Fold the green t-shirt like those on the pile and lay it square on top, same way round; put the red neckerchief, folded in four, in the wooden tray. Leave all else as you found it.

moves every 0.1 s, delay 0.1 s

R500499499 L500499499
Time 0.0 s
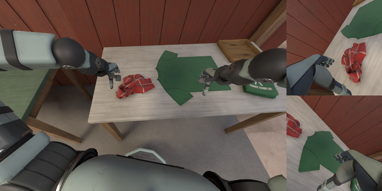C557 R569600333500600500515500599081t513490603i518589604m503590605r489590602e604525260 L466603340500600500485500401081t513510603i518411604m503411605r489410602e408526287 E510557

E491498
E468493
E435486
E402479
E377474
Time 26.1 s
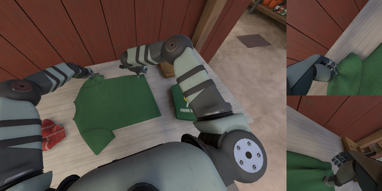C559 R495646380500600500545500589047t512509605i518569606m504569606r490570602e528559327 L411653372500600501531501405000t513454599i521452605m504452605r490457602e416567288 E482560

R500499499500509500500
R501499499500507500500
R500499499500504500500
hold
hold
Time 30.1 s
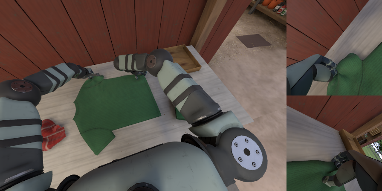C559 R493652382501600500563499577044t512510605i518567605m504567605r490567602e514568323 L410654372500600501531501405000t512453599i520453605m503452605r490458602e416567289 E482560

R499501496t501514498i500492499m500494500r500496500
R499501497t501511498i500493499m500494500r500495500
R499501496t500508499i500494499m500494500r500494500
R499501496t500506499i500495500m500495500r500494500
R499501496t500505499i500495500m500495500r500495500
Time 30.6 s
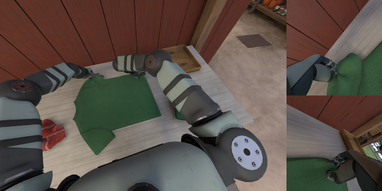C559 R492652380501600500563500578018t514527602i518556604m504559604r490559602e514568322 L410654372500600501530501405000t512453599i520453605m503452605r490458602e416567289 E482560

R499501496t500505499i500496500m500496500r500495500
R499501496i500496499m500496500r500496500
R499501496t500504499i500496499m500497500r500496500
R498501496t500504499i500496499m500497500r500497500
R498501496
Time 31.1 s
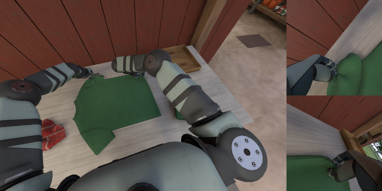C559 R491652379501600500563500578006t514533601i518550603m504553603r490552602e513567322 L410654372500600501530501405000t512453599i520453605m503452605r490458602e416567289 E482560

R499501496m500498501r500498500
R499501496t500503500i499497500m500498501r500498500
R498501496
R498502495t500504499i500496499m500498500r500498500
Rt501505499i500495499m500497500r500497500
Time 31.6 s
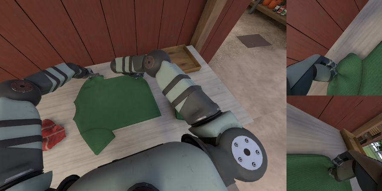C559 R490652378501600500563499577003t513534602i517549604m504550604r490549602e512567321 L410654372500600501530501405000t512453599i520453605m503452605r490458602e416567289 E482560

hold
R500501498
Rt500506498i500494498m500498500r500498500
Rm500497500
hold
Rt500507498i499494498
hold
Ri499493498r500499500
R500502498t501508497m500497499
R500501498t501510496i500491497m500496499 L500499498t504487492i497515493m500509495
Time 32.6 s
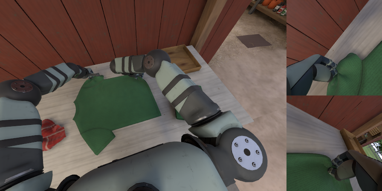C559 R490652377501600500563499577001t513534603i517548605m504547604r490545603e512567321 L410654372500600501530501405000t512453599i520453605m503452605r490458602e416567289 E482560

R500499498500499501500r500499499 L501494498501500500500t503490494i497513494m500508496
R500495498501499501500t501511496 L501489497t503492496i496512495
R501493498502499501500i499491497r500499500 L502485497502500501500t503494497i495509496m501506497
R502491498502499501500r500499500 L501483496t503495498
R502490498502499501500m500495498 L502483494502500501500t503496498
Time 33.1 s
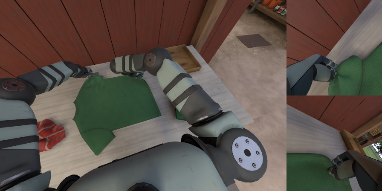C559 R490651376500600502562499578001t514534603i518548605m503547605r490543602e514565321 L411650371500600502530502405000t511453599i519454605m502453605r490458602e414563287 E482560

R502491498502499501500t501512495i500490496r500499500 L503484494t503496499m502505498
R502492497502499501500r500499500 L502484493502500501500t503497499i498509497
R502492497502499501500 L502485492502500501500
R502492497503498501500 L503486491503499501500
R502493496503498501500 L504485489503499501500
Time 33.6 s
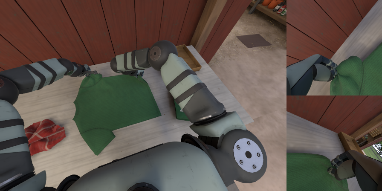C559 R490646376498600505561497579000t514534603i518547605m503546605r489542602e517560322 L412642369498600506530506405000t512453599i520453605m503452605r490458602e411556283 E482560

R502494495503498501500 L505485486503500501500m501506497
R503494495504498501500 L505486483503500501500
R503494493504498501500 L506486481503500501500
R503494492504498501500 L506487479504500501500
R503495492504497501500 L507488478504500501500
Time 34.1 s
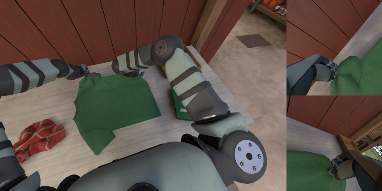C559 R491643374496599512557493582000t514534603i518547605m503546605r489542602e520555323 L414634361496599512531513406000t512453599i520454605m502452605r490458602e407548277 E482560

R503496492504497501500 L507490478503500501500e490493487
R503497491504498501500 L507493478503500501500
R503498491504498501500e498494497 L507496477504500501500
R503499492504498500500e496494496 L507498478504500501500
R503500492504498500500e497496497 L507502478504500501500
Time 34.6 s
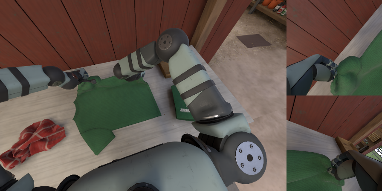C559 R492641370493598519554488584000t514534603i518548605m503546605r489542602e521551322 L418629350494598519530520407000t512453599i520454605m502453605r490458602e402543270 E482560

R504501491504497501500e497498498 L507505478504500502500
R504502491504497501500 L507507478504500502500
R504502492504498500500 L507507478504501501500
R503503492504498500500e492500496 L507509478503500501500
R503503492504498501500e491499495 L506510480503500501500
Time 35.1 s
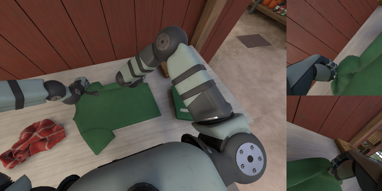C559 R493642366491596526550482585000t514534603i518548605m503546605r489542602e519550321 L421632338491596527529528409000t512453599i520454605m502453605r490458602e398543266 E482560

R503502492504498501500e492501496 L507510482504500501500
R503503493504498500500e494503498 L506510483504500501500
R503504494504498500500e494505499 L505510485503500501500
R503504494503498500500 L505511487503500501500
R503504494503498500500 L505512488503500501500
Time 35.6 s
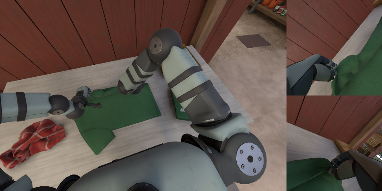C559 R494644363489594533546476585000t514534603i518548605m503546605r489542602e515550319 L424638329489594533529535411000t512453599i520454605m502453605r490458602e397547267 E482560

R502504495503498500500 L505512489503501501500
R502504495503499501500 L505512490503501501500
R502504495503499501500 L505512492503500501500
R502504496503499500500 L504512493502500501500
R503504497502499500500 L503511494502500500500
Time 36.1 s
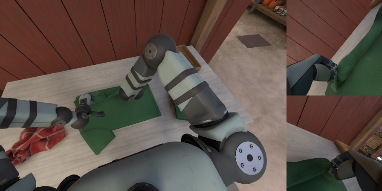C559 R495647361487592537544471585000t514534603i518548605m503546605r489542602e513554319 L426645324488592538528540413000t512453599i520454605m502453605r490458602e400551272 E482560

R502503498502499500500 L502507495502500500500
L502503497
hold
hold
hold
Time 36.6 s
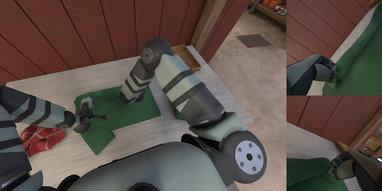C559 R495648360487591540543469585000t514534603i518548605m503546605r490542602e510556318 L427648322487591540528542414000t512453599i520454605m502453605r490458602e410549280 E482560

hold
hold
R502499499 L502499500
R502499499
hold
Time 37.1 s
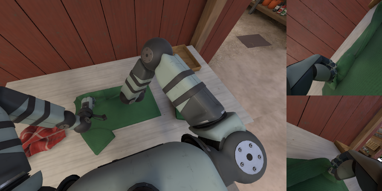C559 R495648360487591540543469585000t514534603i518548605m503546605r489542602e511555318 L427648322487591540528542414000t512453599i520454605m502453605r490458602e409550280 E482560

L501499500
hold
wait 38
Rt500508497i499493498m501498499r500502500 Lt502501500i497507497m501504498r500498500
Rt499499500i499501499m500504500r500507500 Lt502511503i498500499m501499499r500494500
Rt499491501i499507500m500508500r500509500 Lt501519505i499495500m500495500r500493500
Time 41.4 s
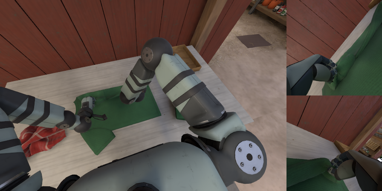C559 R496648360487591540543469585000t514534603i518548605m503546605r490543602e511555318 L427648322487591540528542414000t511454599i519454605m502453605r490457602e408550280 E482560

Rt499489501i499508500m500509500r500512500 Lt501521506i499494500m500494500r500491500
Rt499489502i500507501r500508500 Lt502524506i498494500m500494500r500493500
Rt499494501r500506500 Lt501512502m501497500
Rt500498500i500501500r500502500 Lt500503500i499499500m501499500
Lm501501500
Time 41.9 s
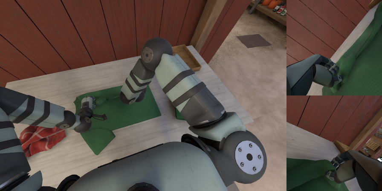C559 R496648360487591540543469585021t513523605i518556606m503556605r489556602e511555318 L427648322487591540528542414017t513476605i517447605m503447605r490447602e408550280 E482560

Lt500498500m500501500
Lt500499500m500499500r500499500
R502500499499499500500 L501501499499500500500m500499500
R502501499498499499500 L501503498497500500500e483508490
R502501499497499498500 L500503498496500499500e477511485
R502500498496498498500t500498500i500502500m500502500r500502500 L500503498495500499500t500501500i501498500m500499500r500499500e475512482
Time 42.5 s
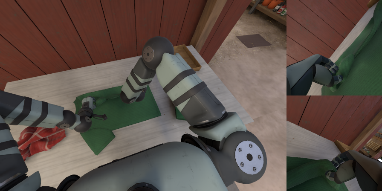C559 R496648360488592538542470586020t513523604i517556605m503556605r489556602e511555318 L427649322488592537528539412015t513475604i517447605m503446605r490446602e405551278 E482560

R502500498496497498500t500496500i500504500m500504500r500504500 L500502497495500499500t500504500i501495500m500496500r500496500e477513482
R503501498496497498500 L500501496495500499500e481511483
R503501498496496498500 L502501496495500498500i500497500e485511486
R503500497496496498500 L502500496495500498500e489509490
R504500496495496497500 L502500494495500499500e493507494
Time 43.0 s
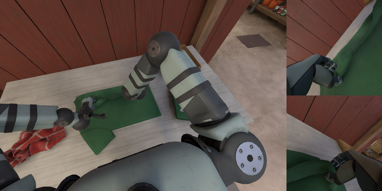C559 R497649359490595530535475590028t513519604i517560605m503560605r489560602e515552320 L428650321491595528529530409023t513478604i518442605m503443605r490442602e394558268 E482560

R504500495495495497500t500499500i500501500m500501500r500501500 L503500494495500499500t500501500m500499500r500499500e497504497
R504500495495495497500 L503500493495500499500t500502500i500498500m500498500r500498500e499502499
R505500495495494497500r500501500 L503499492494500499500
R505500493495494498500 L504499491495500498500t500502500
R506499492495494498500 L505499489495500498500
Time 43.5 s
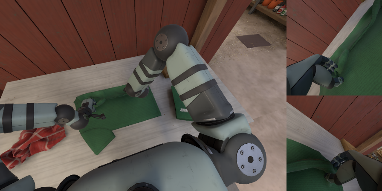C559 R499649356493598520524482595029t513519604i517561605m503561605r489561602e520548321 L429650317494598519529520407027t512480604i518441605m503441605r490440602e392559266 E482560

R506499491495493497500 L505500487495500499500
R506500490495493497500 L505499487495500499500
R507500490495494498500 L505499488495500499500
R507500489495493498500t500498500i500502500m500501500r500502500 L504499488495500499500t500501500i500499500m500499500r500499500e502498502
R507499489495493498500t500497500m500502500 L503499488496500499500t500503500i500497500m500497500r500497500e500499500
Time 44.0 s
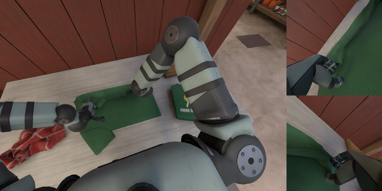C559 R502649351496599510512490599029t513519604i517561605m503561605r489561602e525544322 L431651310497599510530510405028t512481604i518440605m503440605r490440602e394557268 E482560

R507497490495493498500 L501498489496499499500e500497499
R508495490495492498500 L501495490495499499500
R508493490496492498500t500498500i500501500m500501500r500501500 L501493492496500499500
R508491491497493499500t500495500i500505500m500505500r500505500 L501492495497500499500t500504500i500496500m500496500r500496500
R508490492498493500500t500494500i500506500m500506500r500506500 L500491497t500507500i500494500m500494500r500494500
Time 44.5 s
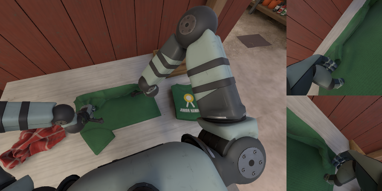C559 R506647346500600501497499600035t513515604i518563605m503563605r489563602e533539322 L431649305499600502531502405033t512484604i518437605m503438605r490437602e393554267 E482560

R507490493499493500500 L500489499499500500500
R507489493500494500500 L500489499
R507489492500494500500 L500488500
R506488492500494500500 L499487500
R506487494500494500500 L499486500
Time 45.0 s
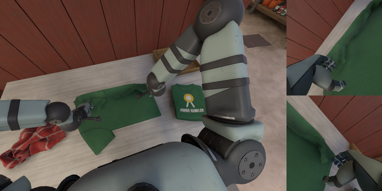C559 R510641342500600500484500599046t513510604i518568605m503569605r489569602e543532320 L431642305500600501531501405046t512490604i518432605m503432605r490432602e393548263 E482560

R506487494500494500500 L499486501
R506487495500495500500 L499486502
R506487496500496500500 L500486501
R505488496500496500500 L499486501
R504489496500496500500 L499486502
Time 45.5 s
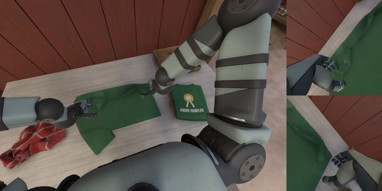C559 R512635340500600500475500597046t513510604i518568605m503569605r489569602e551528317 L430636306500600501530501405046t512490604i518432605m503432605r490431602e393544260 E482560

R504489496500496500500 L499487503
R503489496500496500500 L499488503
R502493497 L500493501
L500497500
hold
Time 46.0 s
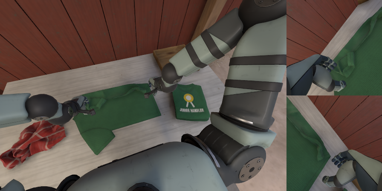C559 R514630338500600500469500595046t513510604i518568605m503569605r489569602e558524314 L429630307499600501530501405046t512490604i518432605m503432605r490431602e393540257 E482560

hold
hold
hold
B498500500
B488500499
B474500498
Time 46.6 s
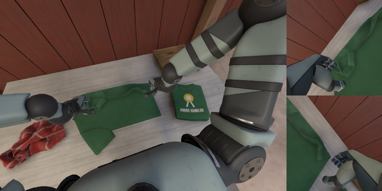C559 R514630338500600500470500595046t513510604i518568605m503569605r489569602e558524314 L429630307500600501530501405046t512490604i518432605m503432605r490431602e393540256 E482560

B460500497
B449500497
B443500497
B442500496
B446500496
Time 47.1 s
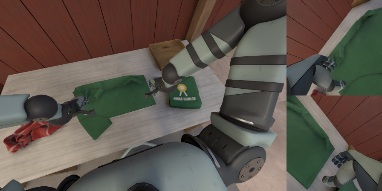C559 R514630338500600500469500595046t513510604i518568605m503569605r489569602e558524314 L429630307499600501530501405046t512490604i518432605m503432605r490431602e393539256 E482560

B455500497
B467500498
B480500499
hold
hold
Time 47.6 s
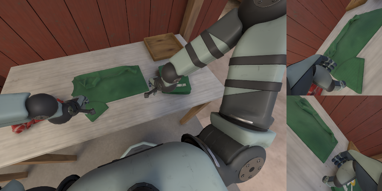C559 R513630340500600500470500595046t513510604i518568605m503569605r489569602e558525316 L429630309499600501530501405046t512490604i518432605m503432605r490431602e393540258 E482560

hold
hold
hold
hold
hold
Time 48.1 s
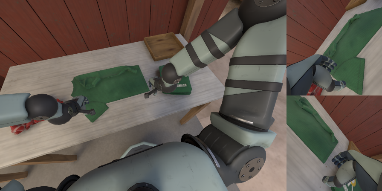C559 R514630338500600500470500595046t513510604i518568605m503569605r489569602e559524314 L429630307500600501530501405046t512490604i518432605m503432605r490431602e393540256 E482560

hold
R499502502500496500500t500502500i500499500m500499500r500499500 L500502500t500498500i500501500m500501500r500501500
R498504504500493500500t500505500i500495500m500496500r500495500 L500504498t500494500i500505500m500504500r500505500
R497506505500490500500t500506500m500492500 L500506497m500505500
R496507505500488500500i500495500m500495500r500495500 L500507497t500495500i500505500m500505500r500505500
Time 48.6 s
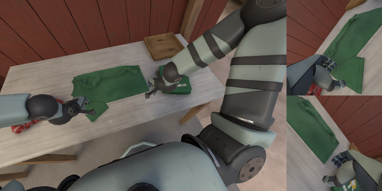C559 R513631339500600500465500594043t513511604i518567605m503568605r489568602e561526315 L429631307500600501530501405043t512489604i518433605m503433605r490433602e393540257 E482560

R495507507500487501500t500504500i500495500m500495500r500495500 L500508497t500496500i500505500m500505500r500505500
R495508508500486501500t500503500i500495500m500496500r500495500 L499508497500499500500t500496500i500505500m500505500r500505500
R495509509500484500500t500503500 L499509497t500496500
R495510509500483500500t500501500i500499500m500501500 L500510497t500498500i500501500m500501500
R494509509501483500500t500504500i500497500m500499500 L499510497t501492498i500504499m500502499
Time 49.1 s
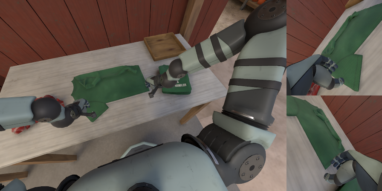C559 R510636344500600499442501581029t513517604i518560605m503560605r489560602e571534319 L428636306500600500531501405029t512482604i518441605m503440605r490440602e392543258 E482560

R494509509501483501500t500500501i500499500 L499510496t500499500i500501500m500501500
R494510509500483501500m500499500 L499510496t500495500i500503500m500502500
R494510509500483500500t500506499i500497499m500498500 L499510497t500503501i500499501m500500501
R494509509500484500500t500501500i500501500m500499500 L499510497500499500500i500499500
R495508508500485500500i500501500 L499509497m500499500
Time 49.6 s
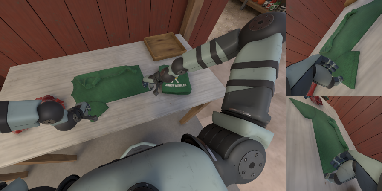C559 R507642349500600500419500559026t513519605i517558605m503559605r489559602e574542322 L428642305499600500531501405022t513477604i518443605m503442605r490441602e391548260 E482560

R495508507500486500500m500501500 L500508497t500501500
R495507506501488500500t500499500 L500508497
R496506505501490500500 L499506497
R498504504500492500500 L499505498
R499502501500495501500
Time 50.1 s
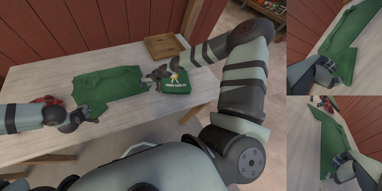C559 R504646353500600500407500537026t513520605i518558605m503559605r489559602e571546325 L427647303499600500532500405026t513480604i518442605m503441605r490441602e390551261 E482560

hold
R500499499500500500500
hold
R500500499 L500500498
R501503499 L500503498
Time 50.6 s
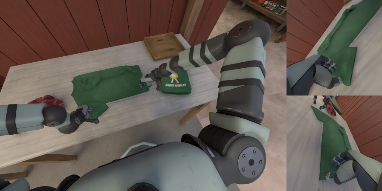C559 R504647354500600500405500533026t513520604i518558605m503559605r489559602e571547325 L427647303500600500532501405026t513480604i518442605m503441605r490441602e390552261 E482560

R502506499 L501506498499500499500
R503508498 L501508498
R503508498 L501507498
L500504499
hold
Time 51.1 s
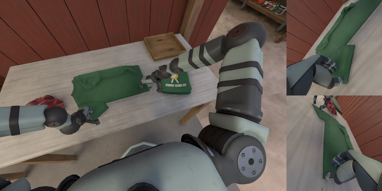C559 R505651354500600500405500533026t513520604i518558605m503559605r489559602e571550326 L427651303500600499532499405026t513480604i518442605m503441605r490441602e389555261 E482560

R500499499
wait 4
R499499499
hold
hold
hold
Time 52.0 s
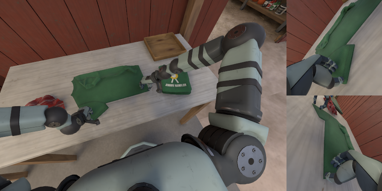C559 R504651354500600500406500533026t513520604i518558605m503559605r489559602e570550326 L427651303500600500532499405026t513480604i518442605m503441605r490441602e389555261 E482560

R500500499 L501500499
R500501499 L501501499
R500501499
R500501499 L500501499
R501502499 L500501499
R501502499 L500502499
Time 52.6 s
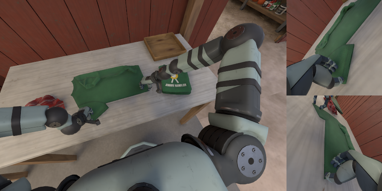C559 R504651354500600500405500533026t513520604i518558605m503559605r489559602e570550327 L427652303500600500532499405026t513480604i518442605m503441605r490441602e389556261 E482560

R500501499
R500501499 L501501499
R500502499t500501500r500497500 L501501499r500502500
R499502499t500506499i500497500m500499500r500495500 L500502500t500494499i500502500m500501500r500505500
R499502499t501511498i500495499m500497500r500495500 L500502501t501489497i500505499m500503499
